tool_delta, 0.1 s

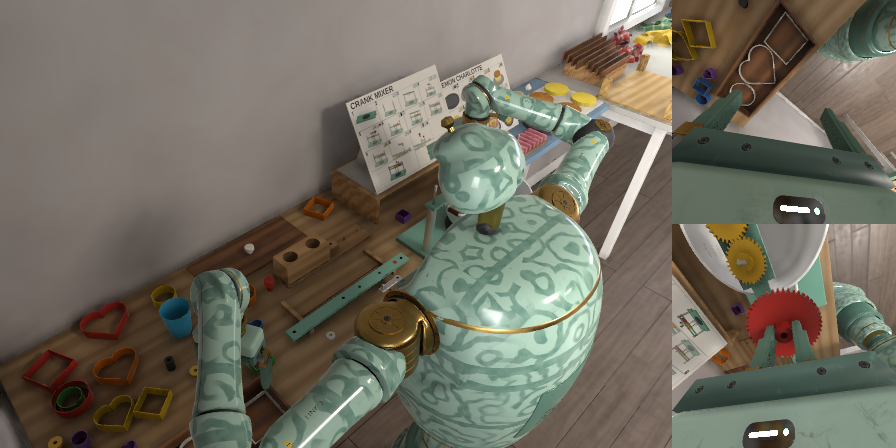R 360 810 1210, -1 100 -1, 58 0 -81, 23. L -181 825 554, 0 100 -1, 95 0 -30, 110. Base. Camera 1943, 0 65 76, 100 0 0

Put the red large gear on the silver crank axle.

R551480497501501505477 L500500500 B500500500
